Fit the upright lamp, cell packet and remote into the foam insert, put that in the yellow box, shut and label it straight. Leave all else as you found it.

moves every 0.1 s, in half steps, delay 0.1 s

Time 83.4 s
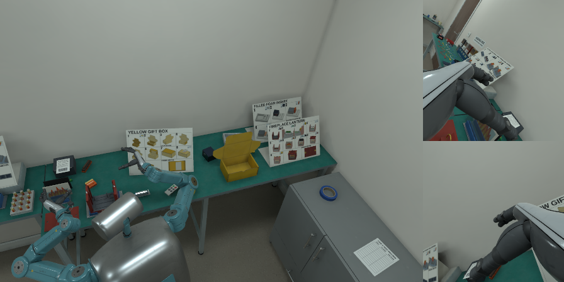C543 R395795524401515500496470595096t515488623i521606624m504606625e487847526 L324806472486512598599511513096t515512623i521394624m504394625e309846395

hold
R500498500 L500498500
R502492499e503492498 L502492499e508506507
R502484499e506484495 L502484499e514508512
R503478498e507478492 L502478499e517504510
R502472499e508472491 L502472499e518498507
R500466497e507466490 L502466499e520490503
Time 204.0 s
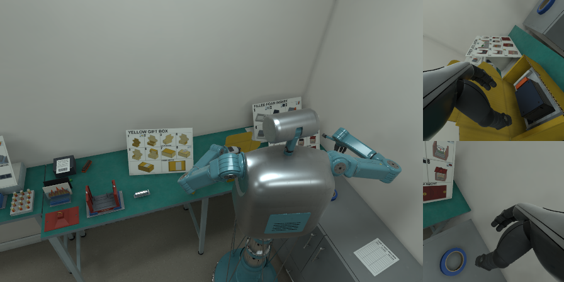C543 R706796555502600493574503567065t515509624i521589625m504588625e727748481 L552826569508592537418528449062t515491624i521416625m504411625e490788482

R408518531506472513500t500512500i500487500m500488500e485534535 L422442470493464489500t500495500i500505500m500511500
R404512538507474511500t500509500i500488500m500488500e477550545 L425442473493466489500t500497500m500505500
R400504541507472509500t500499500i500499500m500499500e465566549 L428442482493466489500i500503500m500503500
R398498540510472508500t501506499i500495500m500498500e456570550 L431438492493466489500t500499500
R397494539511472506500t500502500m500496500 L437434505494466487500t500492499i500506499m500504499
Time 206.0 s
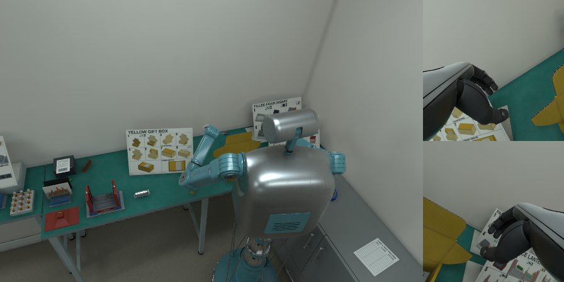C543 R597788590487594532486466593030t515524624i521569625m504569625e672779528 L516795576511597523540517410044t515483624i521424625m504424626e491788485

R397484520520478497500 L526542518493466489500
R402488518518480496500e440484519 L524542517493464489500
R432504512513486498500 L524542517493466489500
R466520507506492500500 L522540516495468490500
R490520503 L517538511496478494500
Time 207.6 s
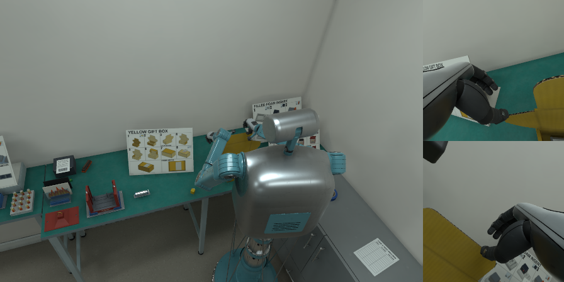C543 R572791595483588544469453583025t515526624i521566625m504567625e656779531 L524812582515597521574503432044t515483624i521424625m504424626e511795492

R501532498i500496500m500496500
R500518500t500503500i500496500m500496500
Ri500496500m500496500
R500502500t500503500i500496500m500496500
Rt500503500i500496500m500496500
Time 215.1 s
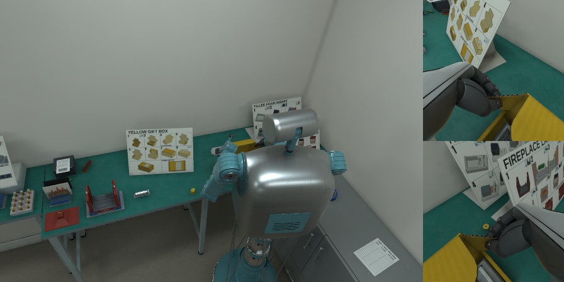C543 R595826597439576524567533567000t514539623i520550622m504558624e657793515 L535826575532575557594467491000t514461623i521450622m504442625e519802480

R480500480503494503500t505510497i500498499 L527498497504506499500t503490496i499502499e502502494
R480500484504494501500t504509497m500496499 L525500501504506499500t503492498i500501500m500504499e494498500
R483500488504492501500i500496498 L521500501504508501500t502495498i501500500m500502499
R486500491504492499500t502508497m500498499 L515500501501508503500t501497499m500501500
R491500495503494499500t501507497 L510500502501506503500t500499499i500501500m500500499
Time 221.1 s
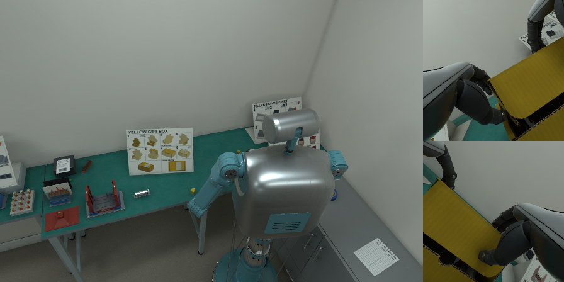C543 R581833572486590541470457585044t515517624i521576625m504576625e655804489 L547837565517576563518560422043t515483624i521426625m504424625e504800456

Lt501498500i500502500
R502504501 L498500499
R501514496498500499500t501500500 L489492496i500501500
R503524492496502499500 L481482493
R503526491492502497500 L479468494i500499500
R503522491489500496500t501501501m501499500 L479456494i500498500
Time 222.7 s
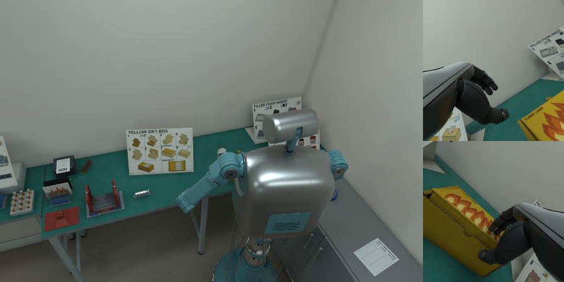C543 R585844563489594533469465589044t516518625i521576625m504578625e657805482 L540817562517576563518560422044t516482624i521423625m504424625e490791456

R503520491
hold
hold
R502480494m500498500 L478498507498496506500t499497500i500502500m500503500
R503458491499500502500 L456496516496492511500t499495500i500505500m500505500
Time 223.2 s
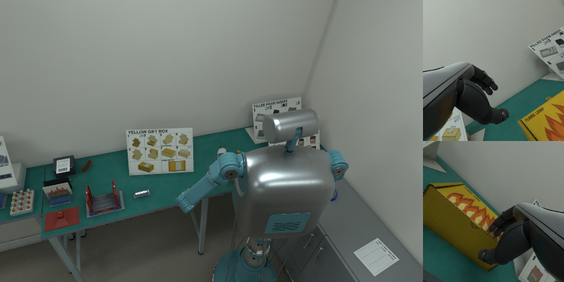C543 R585848561488593536470462588043t516518625i521576625m504575625e658806479 L540817562517576563518560422044t516482624i521423625m504424625e490791456

R508440496497502503500m500501501e519498507 L431492526492486516500
R514434509494504506500m500503501 L414492531491482520500t500496500i500505500m500504500
R522428533487508512500e522492546 L409494533491482520500t501497500i500502500m500501500
R530426553481514519500e524486570 L412494532491484520500t501488498i500507499m500504499
R536424566477516523500e518482574 L428494527492486516500t500499500i500501500m500501500
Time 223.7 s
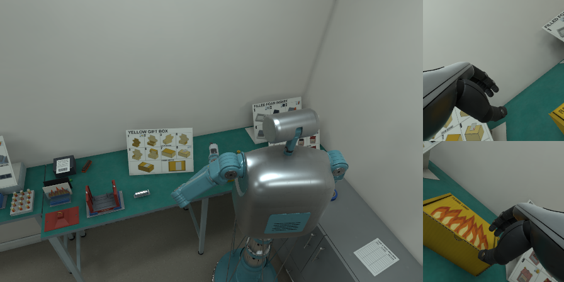C543 R588833562484594531474466590043t515518625i521576625m504576626e662805483 L521816568498581559519558421032t515477624i521430625m504429625e483787461

R537424569475516523500e505482568 L448496520493488512500t500492498i500506499m500504499
R537424569475516523500e498480565 L476498508t500505501i500497501m500499501
R535422568477518523500e493476566 L491498501
R537422569477518523500
R537424569477516523500e497464573 Lm500499500
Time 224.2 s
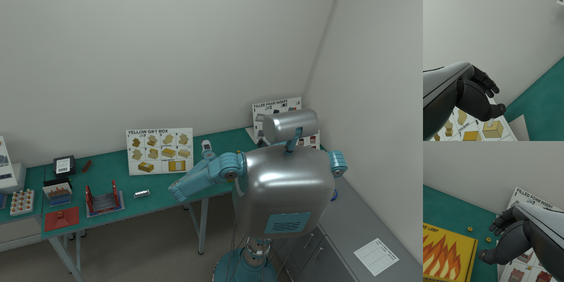C543 R597813579468594514494483598044t515518625i521576625m504576626e664800501 L509815572486583554520556420027t515473624i521431625m504431625e480783465

R537424569475516523500e508454577
R537422569475518523500e505450576
R538424567477516523500e495450566
R533430561479516522500e492452559
R527444548483512517500e492460546
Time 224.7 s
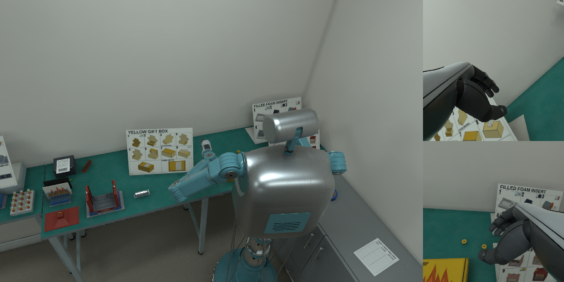C543 R606792597449586500510507599044t515518625i521576625m504576626e663788521 L509815572486583554520556420030t515476624i521430626m504430625e480783465

R519462535487508512500
R508480518
R502492505
R500498500500502500500
hold
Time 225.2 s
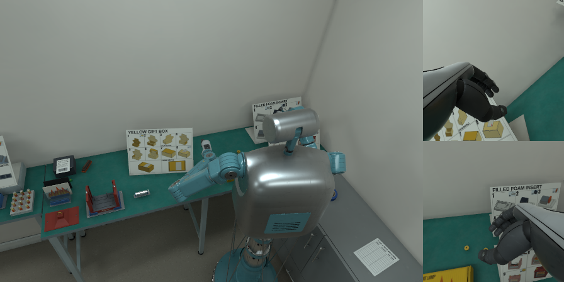C543 R610783604441580495515518597044t515518625i521576625m504576626e662781528 L509815572486583554520556420030t515476624i521430626m504430625e480784465

hold
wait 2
R500502500
hold
R501502503
hold
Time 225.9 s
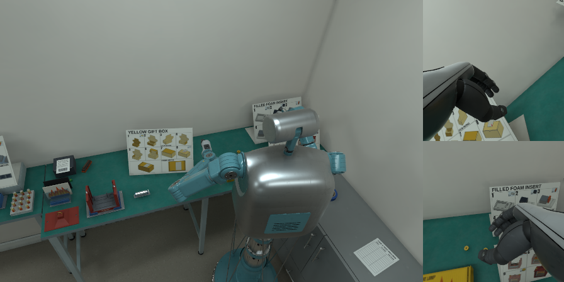C543 R610783604441580495516518597044t515518625i521576625m504576626e662781528 L509815572486583555520556420030t515476624i521430626m504430625e480784465

hold
hold
B500501500
B500505500
B501511501
R496500499 B501517501
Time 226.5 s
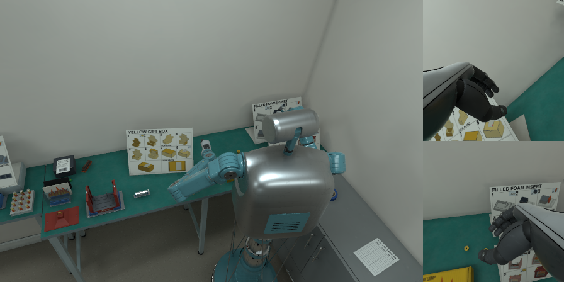C543 R609783605441580495516518597044t515518625i521576625m504576626e661781528 L508815572486583554520556420030t515476624i521430626m504430625e480784465

B501522501
B501527502
L500500500 B501533502
B501538503
B501542503
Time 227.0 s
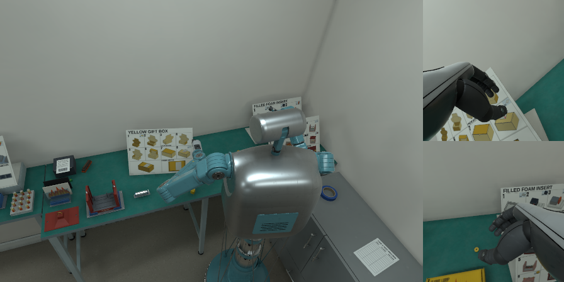C543 R594783604441580495516518597044t515518625i521576625m504576626e648781528 L493815571486583554521556420030t515476624i521430626m504430625e467784463

B501546503
B501551503
B501555504
B501558504
B502561504
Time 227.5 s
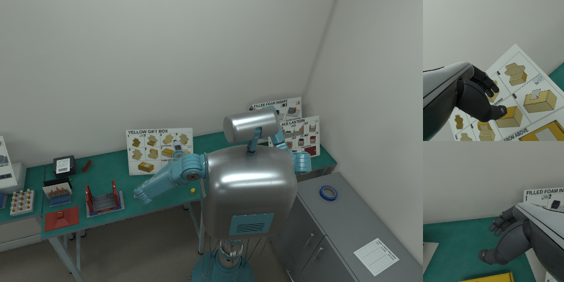C543 R564783601441580494514518597044t515518625i521576625m504576626e620781526 L463815567485583554522556420030t515476624i521430626m504430625e440784460

B502564504
B502567505
B502569505
B502571505
B502572505
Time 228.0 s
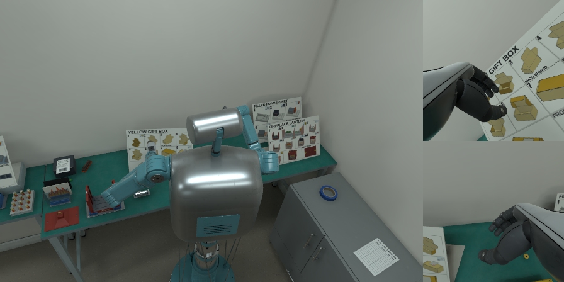C543 R525783598441580493513518598044t515518625i521576625m504576626e583781524 L425815562484583554524556421030t515476624i521430626m504430625e404784454

B502572505
B502572505
B501573505
B501573504
B502571504
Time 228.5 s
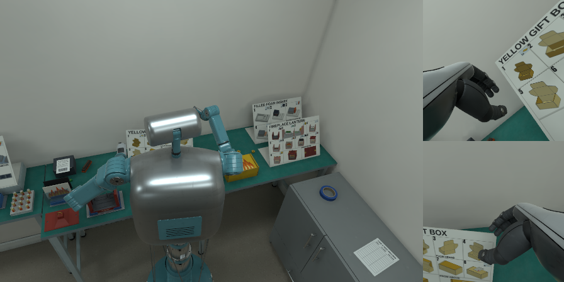C543 R482783593441580492511518598044t515518625i521576625m504576626e542781520 L383815555483583554525556421030t515476624i521430626m504430625e364784447

B502569505
B502568505
B502566504
B502563504
B501560504
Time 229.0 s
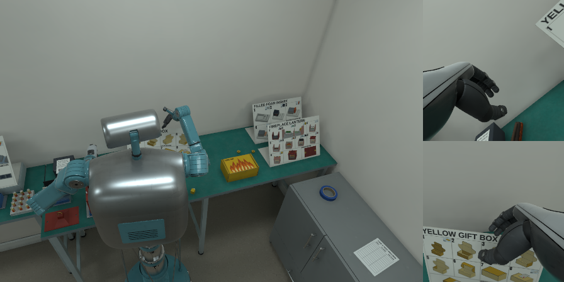C543 R442783588441580491509518598044t515518625i521576625m504576626e503781516 L343815549482583553526556422030t515476624i521430626m504430625e326784440

B501557504
B501553504
B502549504
B502544503
B501540502
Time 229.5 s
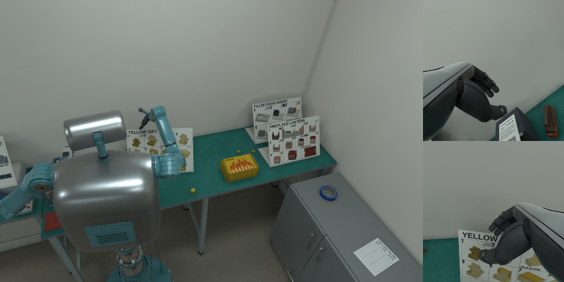C543 R410783583441580490508518598044t515518625i521576625m504576626e471781512 L312815543482583553528556422030t515476624i521430626m504430625e296784433

B501535502
B501530502
B500525502
B500520502
B501514501
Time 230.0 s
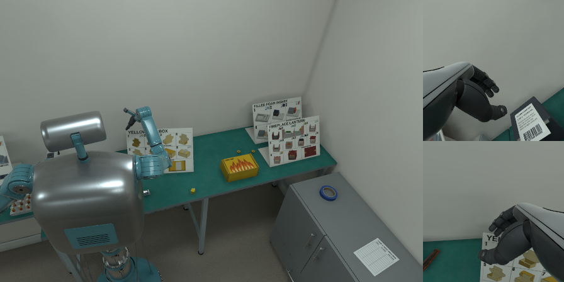C543 R392783581442580490507518598044t515518625i521576625m504576626e452781510 L295815539481583553528556422030t515476624i521430626m504430625e278784430

B501508500
hold
hold
hold
hold
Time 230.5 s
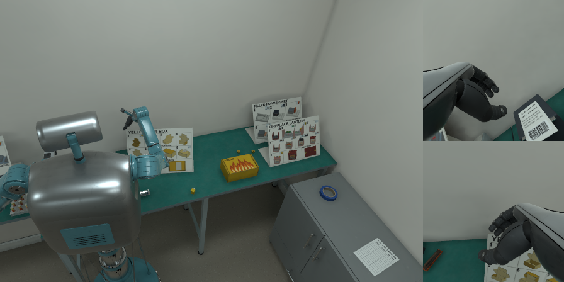C543 R390783580441580490507518598044t515518625i521576625m504576626e448781509 L292815539481583553528556422030t515476624i521430626m504430625e274784429

hold
L507508499
L515516496
L512532494
L505542498
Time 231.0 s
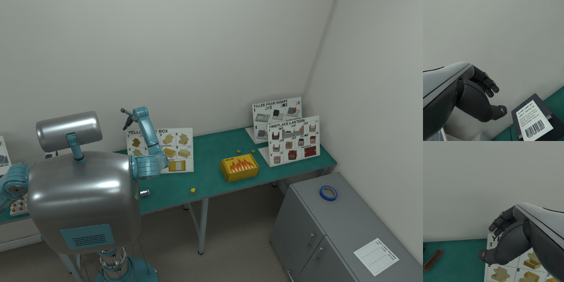C543 R390783580441580490507518598044t515518625i521576625m504576626e448781509 L294818538481583553528556422030t515476624i521430626m504430625e275785429

L500540500
L500532500
L500518500
hold
hold
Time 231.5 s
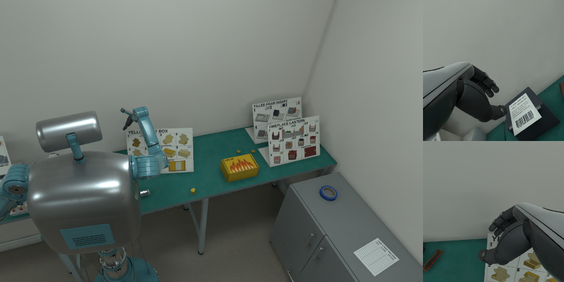C543 R390783580441580490507518598044t515518625i521576625m504576626e448781509 L294826538481583553528556422030t515476624i521430626m504430625e279788427

hold
L501518498
L501538498
L504560497e521518501
L503570499498500499500
L502566501
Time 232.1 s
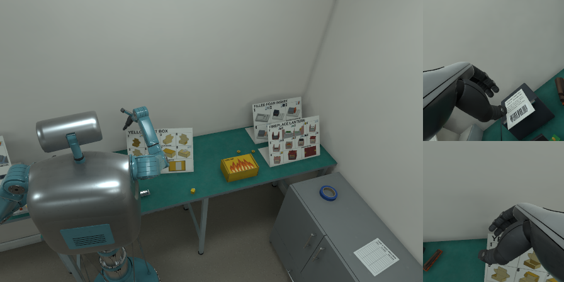C543 R390783580441580490507518598044t515518625i521576625m504576626e448781509 L294833538481583553528556422030t515476624i521430626m504430625e282791427

L500554504
L498540513
L492528521
L491520524
L492516521
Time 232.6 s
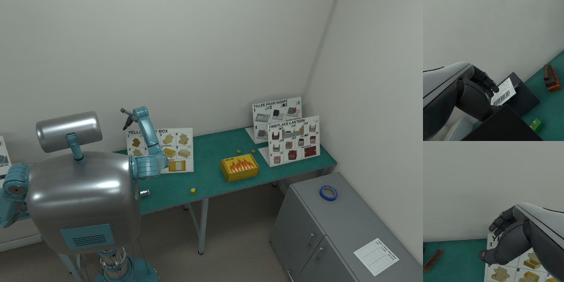C543 R390783580441580490507518598044t515518625i521576625m504576626e448781509 L294846540481583552528556422030t515476624i521430626m504430625e289795430

L496510514
hold
hold
hold
Lt500495500i500506500m500505500
hold
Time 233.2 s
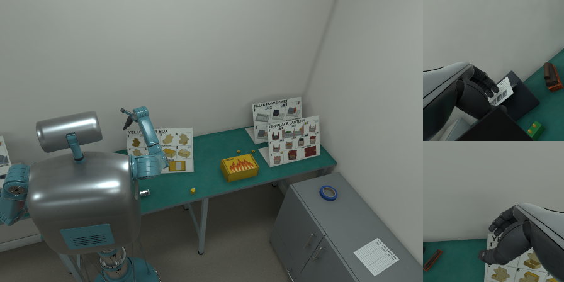C543 R390783580441580490507518598044t515518625i521576625m504576626e448781509 L293848543481583552528556422030t515476624i521430626m504430625e290796433

Lt500495500i500507500m500505500
Lt500496500i500507500m500505500
Lt499496500i500507500m500505500
Lt499496500i500507500m500505500
Lt500496500i500507499m500505500
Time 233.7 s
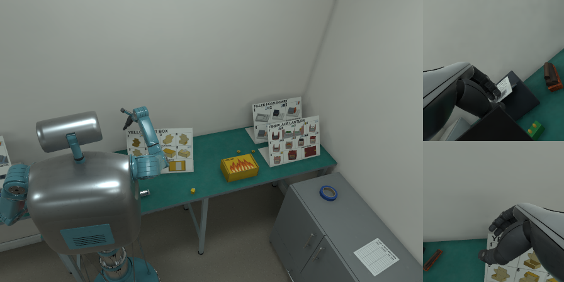C543 R390783580441580490507518598044t515518625i521576625m504576626e448781509 L293848543481583552528556422013t515468624i521441626m504439625e290796433

Lt500496500i500507499m500505500
Lt500495500i500502499m500505500
Lt500496499i500503499m500501499
L498502499t501491497i500505498m500502498
hold
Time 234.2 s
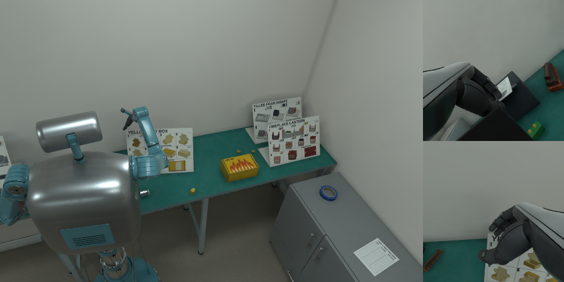C543 R390783580441580490507518598044t515518625i521576625m504576626e448781509 L293848543481583552528556422008t515467625i521445626m504442626e290796433

Li500507498m500504499
hold
hold
L500504500m500502499
L500504500497498501500t500493498
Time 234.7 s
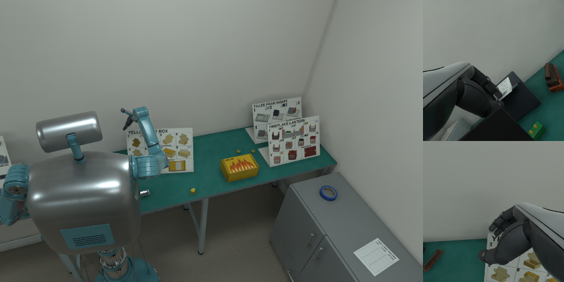C543 R390783580441580490507518598044t515518625i521576625m504576626e448781509 L293848543481583553528556422005t515466624i522446626m504444625e290796433

Lt500491498i499507497m500502499
hold
Lt500489497i499509497m500503499
hold
Lt501488496i499510496
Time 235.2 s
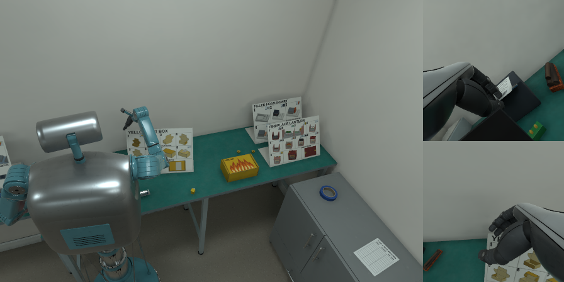C543 R390783580441580490507518598044t515518625i521576625m504576626e448781509 L293848543480583552529556422005t515465624i521447626m504444625e290796433

L499500502
L498496504
L497492507
L496490509i499510496
L495486511
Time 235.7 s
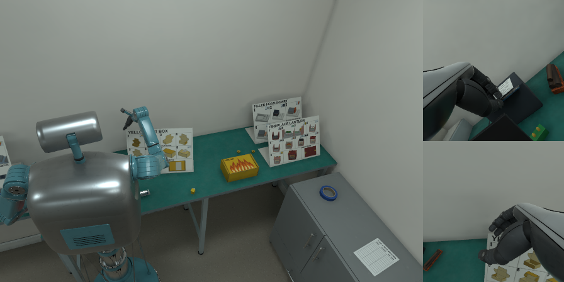C543 R390783580441580490507518598044t515518625i521576625m504576626e448781509 L292846544480583552529555422000t515462623i521448625m504446624e290796433

L495484515
L494474517
L494462517t500494498i499510496m500502499
L495450515e472478513
L494440513
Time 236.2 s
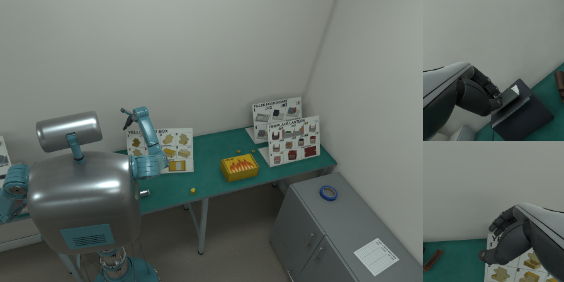C543 R390783580441580490507518598044t515518625i521576625m504576626e448781509 L291839548480583552529555422000t515460623i521449625m504447624e287794436

L495426511
L498414510502500501500
L497406505505496503500
L497400501511490505500e482484505
L498396495516484508500e493492506
